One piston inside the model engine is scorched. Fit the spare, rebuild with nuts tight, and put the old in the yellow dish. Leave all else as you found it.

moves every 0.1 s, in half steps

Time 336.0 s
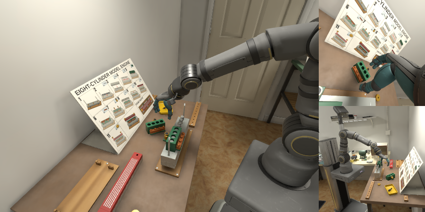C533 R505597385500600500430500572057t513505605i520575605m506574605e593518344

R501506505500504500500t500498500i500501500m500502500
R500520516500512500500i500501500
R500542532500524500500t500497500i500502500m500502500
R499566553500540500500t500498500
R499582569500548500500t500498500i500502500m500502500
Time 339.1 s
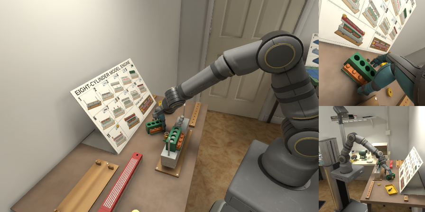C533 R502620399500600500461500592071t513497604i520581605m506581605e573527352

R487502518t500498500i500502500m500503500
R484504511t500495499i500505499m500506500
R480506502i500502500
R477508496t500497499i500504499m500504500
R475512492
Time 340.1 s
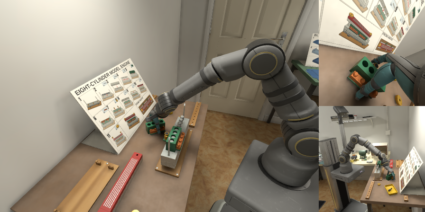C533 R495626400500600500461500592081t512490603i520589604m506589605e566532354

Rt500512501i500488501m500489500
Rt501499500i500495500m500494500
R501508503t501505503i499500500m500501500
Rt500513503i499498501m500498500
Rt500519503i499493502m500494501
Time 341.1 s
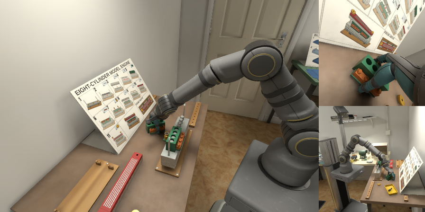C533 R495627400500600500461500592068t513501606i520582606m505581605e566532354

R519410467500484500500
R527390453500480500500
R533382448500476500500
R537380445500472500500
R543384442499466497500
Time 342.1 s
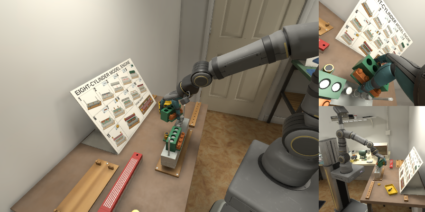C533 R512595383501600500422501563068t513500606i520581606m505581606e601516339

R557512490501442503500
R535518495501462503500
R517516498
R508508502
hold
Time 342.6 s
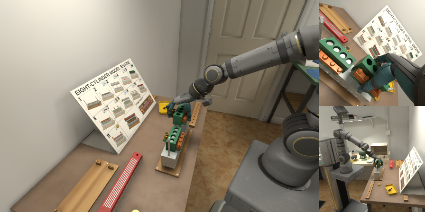C533 R521597380500600500406500535068t513500606i520581606m505581606e607516337

hold
hold
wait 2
R502500497504498498500
R504504493509496496500
R504504493509496496500
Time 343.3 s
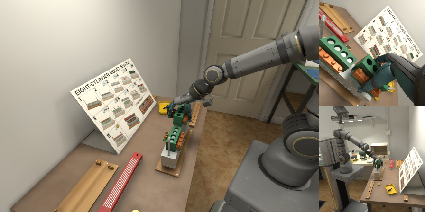C533 R522598380501600502406500534068t513500606i520581606m505581606e607516337

R502502497506496497500
R501504498
R500508500
R500512500
R501512503
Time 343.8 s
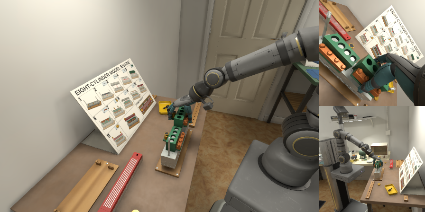C533 R522600380502600505405501532068t513500606i520581606m505581606e607516337

R501508503
hold
hold
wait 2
R500500500
R500508500
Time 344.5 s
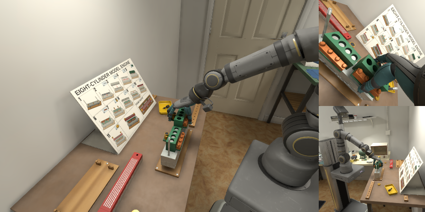C533 R522601380502600505405501532068t513500606i520581606m505581606e606516337

R500518500
R499528502
R499532502
R501532503
R501526503t499517501m500491500
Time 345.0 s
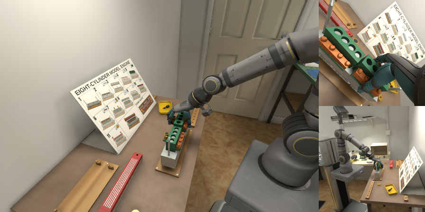C533 R522605380502600505405501532068t513500606i520581606m505581606e604516339

R501516503
hold
hold
hold
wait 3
R502500501t500508501i500495501m500495500
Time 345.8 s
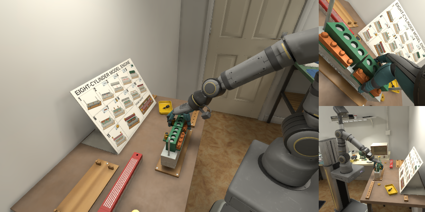C533 R522608380502600505405500532068t513500606i520581606m506581606e602516340

Rt501500500i500499500m500499500
Rt500499500i500501500m500501500
R500500500t500499500i500502500m500502500
Rt500499500i500502500m500502500
Rt500498500i500502500m500503500
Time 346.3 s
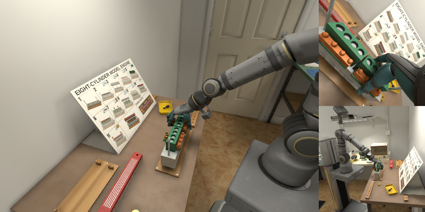C533 R522608380502600505405501532074t513497605i520584606m506583606e602516340

Rt500495499i500503499m500506500
Rt500493498i500503499
Ri500502499
Ri500504499
R501500503
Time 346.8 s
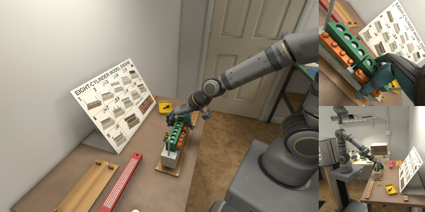C533 R522608380502600505405501532081t512490603i520586605m506589606e602516340

Ri500504499
R499490502i500502499
R499470502
R493444496t500501500i500499500m500499499
R486420485m500499500
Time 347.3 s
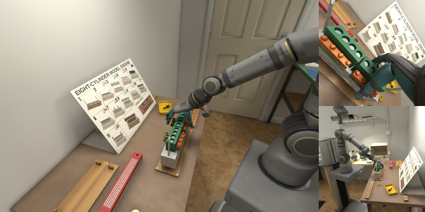C533 R522605380502600505405501532081t512490603i520589604m506589605e604516339

R465416465t500504501i500496501
R442428440497500501500t500503501i500497501m500497500
R421448421t500505501i500495501m500495500
R409466407
R403478401497502501500t500506500i500494500m500495500
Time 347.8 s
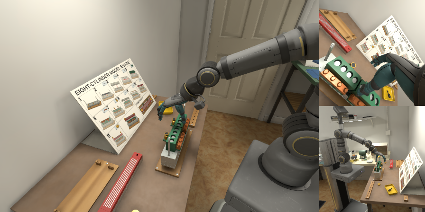C533 R513593371502600504405501532077t513495604i520584605m506585605e604516337

R399488399i500496500m500495500
R399496399496502502500t500504500i500496500m500495500
R399504399t500504500i500497500m500495500
R401518400t500505500i500495500m500495500e413520509
R406536403498500503500t500501500i500499500m500499500
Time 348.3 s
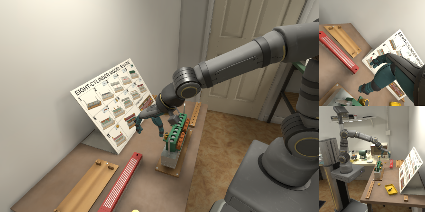C533 R493591351502600503406501533063t513502605i520577605m506577605e590518341

R413560411498500503500t500507500i500497500m500497500
R424582420498500503500t500502500i500498500
R434598431496500502500i500499500m500499500
R441606439496500502500t500508500i500496500m500495500
R451600450t500499500i500501500m500499500
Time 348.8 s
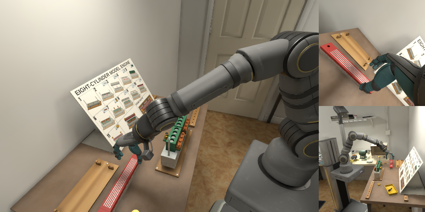C533 R477604335501600501406501533055t513506605i520574605m506574605e572526339

R461584461498500503500t500506500i500497500m500496500
R475560476t500499500i500498500m500499500
R487534487i500498500
hold
hold
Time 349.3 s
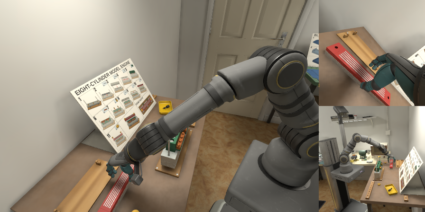C533 R471618328500600500406500533049t513509605i520571605m506571605e564532335

hold
hold
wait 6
R502518504
R501538503
R502554501
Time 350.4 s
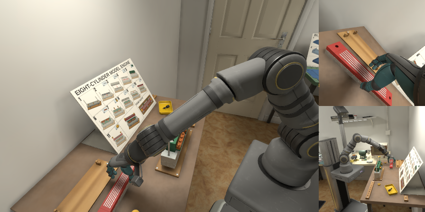C533 R471619328500600500406500533050t513509605i520571605m506571605e563533335

R502556501
R502542501
hold
hold
hold
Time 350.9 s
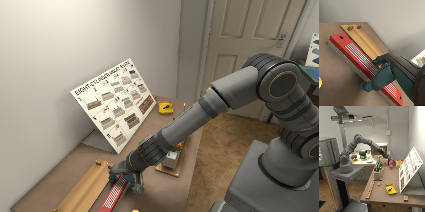C533 R471628328500600500406500533050t513509605i520571605m506571605e560535333

hold
Rt500502500i500498500m500497500
Rt500508500i500492500m500492500
Rt500511500i500488500m500488500
Rt500511500i500488500m500488500
Rt500503499i500498499m500498499
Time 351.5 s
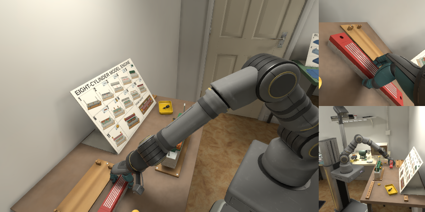C533 R471628328500600500406500533031t513517605i520561606m506561606e560535333

Rt501510498i499496499m500496498
Rt502520494i499491497m499491496
Rt502525492i499488497m499488496
Ri499488497
R501490503t502525492i499486497m500486496
R501482503
R501470503
R500464500
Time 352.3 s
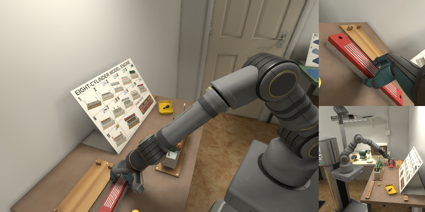C533 R471627329500600500406500533028t513519604i521560605m506560605e560535333

R502468501
R500474500
R502484501
hold
R502494501
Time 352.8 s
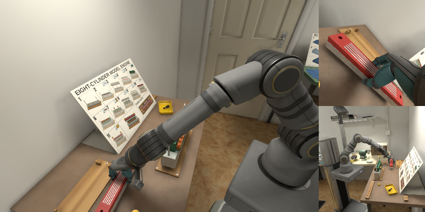C533 R471623328500600500406500533028t513519604i521560605m506560605e562533334

hold
hold
R513478513
R527460525
R547432542
R563412555500502500500t503526491
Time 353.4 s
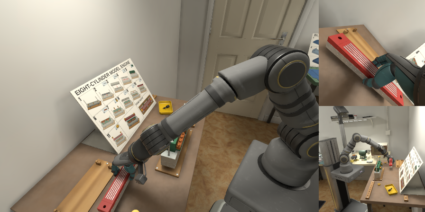C533 R474619331500600500406500533028t513519604i521560605m506560605e566530336

R574396567
R581388571
R583386572498502499500
R585386573498502499500
R584386575
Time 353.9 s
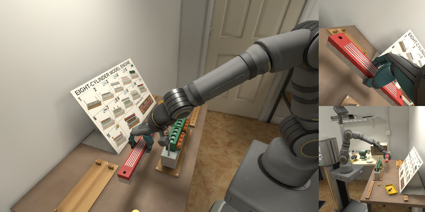C533 R488599344499600500406499535028t513519604i521560605m506560605e586520340

R587390577
R593404583500502500500
R602424588
R606448595
R605472594498502499500
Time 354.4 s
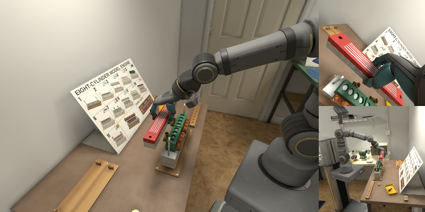C533 R506583359499600500407499536028t513519604i521560605m506560605e606516336

R587496577
R561514554
R535516532
hold
Rt504526491i498487496
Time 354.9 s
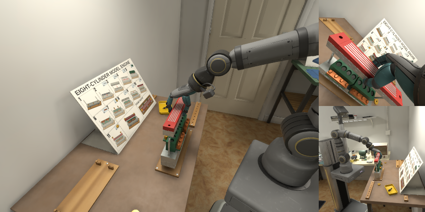C533 R518584370500600499407500536028t513519604i521560605m506560606e614517334

hold
hold
hold
hold
R502500501
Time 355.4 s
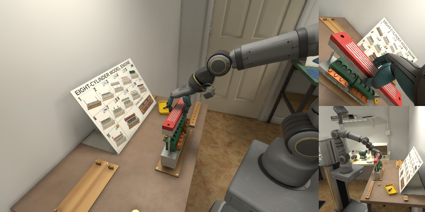C533 R518585370500600499407500537028t514519604i520560605m506560605e614517334

R502504501499498502500
R502508501
R502508501
R502506501
R502504501
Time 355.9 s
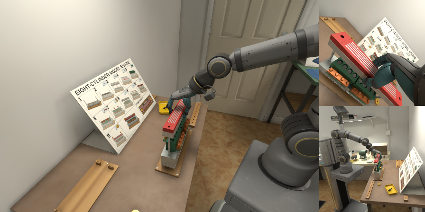C533 R519586370499600499407500536028t514519604i520560605m506560605e613517334

R499502502
R499502502
hold
R501500503
hold
hold
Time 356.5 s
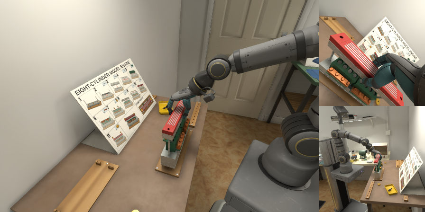C533 R518587370499600499407499536028t514519604i520560605m506560605e613517334

R501498503498502499500t501526491
hold
R502500501
hold
R503500499
R503500499500498500500
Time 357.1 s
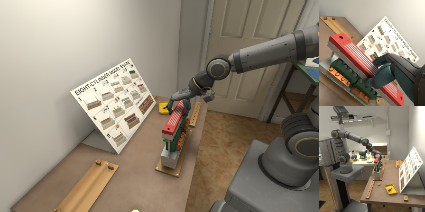C533 R519588370499600498407500537028t514519604i520560605m506560605e613517334

R502500501500496500500
hold
R499502502
R499502502500500500500
R499504502500502500500
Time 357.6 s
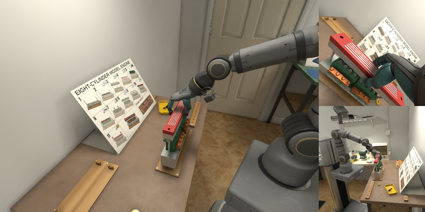C533 R519588370499600499406500535028t514519604i520560605m506560605e613517334

hold
hold
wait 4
R499498502500498500500
R499494502500496500500
R499492502
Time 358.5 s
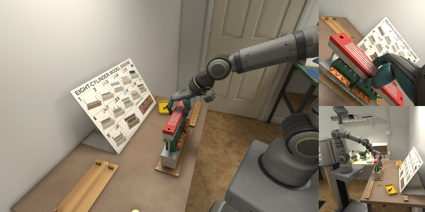C533 R519587370499600499406500535028t514519604i520560605m506559605e613517334

hold
R499496502
hold
R500498504500498500500
hold
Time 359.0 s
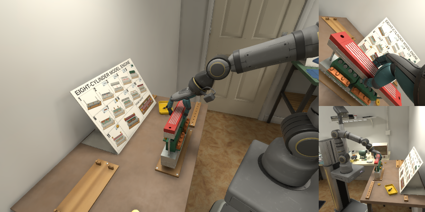C533 R518588370499600499406500534028t513519604i520560605m506560605e613517335

hold
hold
R499496502500502500500
R500496500500504500500
R503496499
R504496498
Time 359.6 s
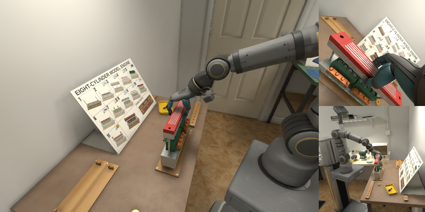C533 R518588370499600499406500535028t513519604i520560605m506560605e613517335

R504496498500498500500
R503496499500496500500
R501496503
R500496504500496500500
R498498503
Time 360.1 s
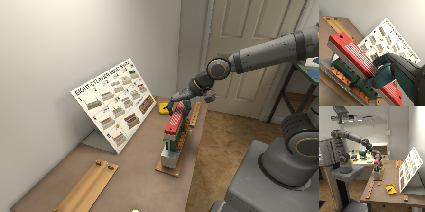C533 R519588370499600499406500534028t513519604i520560605m506560605e613517335

R498500503500500500500
R499500502500502500500
R501502503
hold
hold
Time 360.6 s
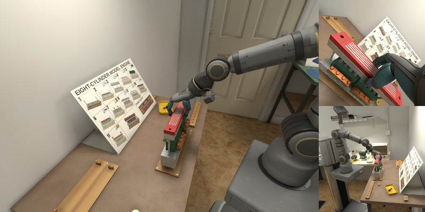C533 R518589370500600499406500534028t513519604i520560605m506560605e613517335

hold
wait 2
R502492501497498501500t501526491i498488497m498486494
R502490501497496501500
R503490499497494501500
hold
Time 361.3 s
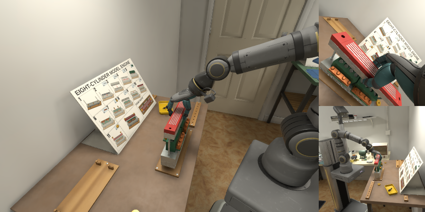C533 R519588370499600498405500533028t513519604i519560605m504560605e613517335

hold
R499494502499502502500
R497494501500506500500
R496496502500510500500
R496496502500510500500
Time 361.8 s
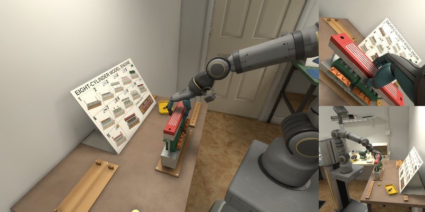C533 R518588369499600498406500533028t512519604i519560605m504560605e613517335

R498496503500510500500
R500496504
hold
R501496505500500500500
R502496504500496500500
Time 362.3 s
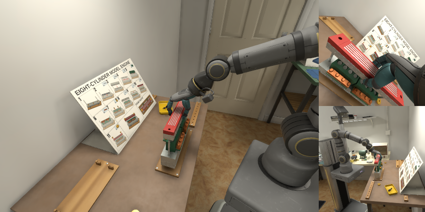C533 R518588370499600498407500537028t511519604i519560605m504560605e612517334

R504496505500494500500
R505496503500492500500
R505496503500490500500
R504496500
R502496501500496500500
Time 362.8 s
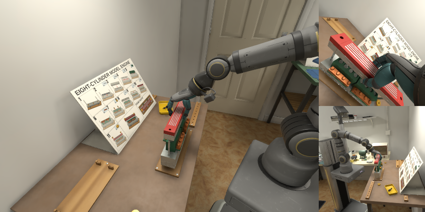C533 R518588370499600498406500533028t512519604i519560605m504560605e613517335

R502496501500502500500
R499498502503504499500
R499498502503504499500
hold
hold
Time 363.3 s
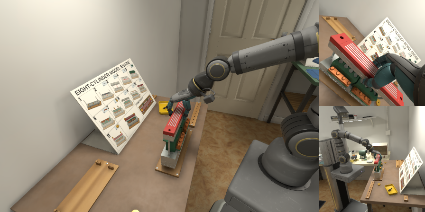C533 R518589370499600499406500534028t512519604i519560605m504560605e613517335

hold
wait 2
R502500501
R502502501
R502504501
R501504503
